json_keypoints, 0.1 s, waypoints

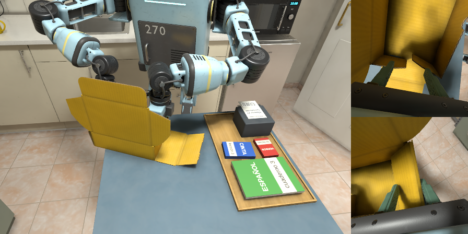R 477 -120 59, 38 8 -92, 1 -100 -8, 50. L 484 94 81, 1 -1 -100, -100 2 -1, 69. Base. Camera 1023 279 612, -74 -18 -64, -26 97 3
{"right": {"points": [431.6, -129.3, 170.0, 476.6, -85.0, 62.2, 477.6, -154.6, 56.6]}, "left": {"points": [482.9, 95.2, 201.0, 439.2, 95.0, 80.6, 528.6, 93.0, 81.4]}, "base": [0.0, 0.0, 0.000]}

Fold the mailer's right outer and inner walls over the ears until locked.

{"right": {"points": [433.0, -130.5, 164.7, 477.9, -85.6, 57.0, 478.9, -155.1, 51.1]}, "left": {"points": [483.5, 95.4, 193.6, 438.3, 95.7, 73.7, 528.0, 93.6, 73.5]}, "base": [0.2, 0.0, 0.000]}
